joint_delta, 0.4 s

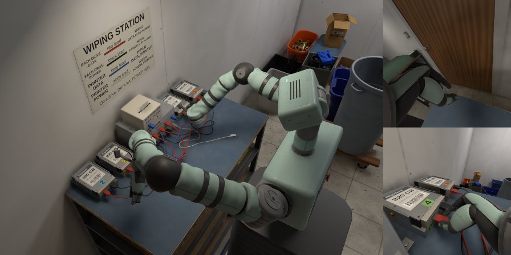R joints 104 32 -134 80 -136 77 -13, 626 -250 47, 62 -2 -78, -1 -100 2, 4, tips 11 27 104, 13 49 105, 5 38 53. L joints 123 58 -130 98 -111 117 -28, 457 346 193, 22 27 -94, 76 -65 -1, 8, tips 13 -25 105, 13 -54 105, 5 -36 63. Torso joints 287. Base. Camera -30 714 1132, 38 -59 -71, -84 -54 0

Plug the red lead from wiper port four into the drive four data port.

R497494502489505502495496t507526488i505476488 L499499500497500500499501t500500500i500500500m500500499 B500500500
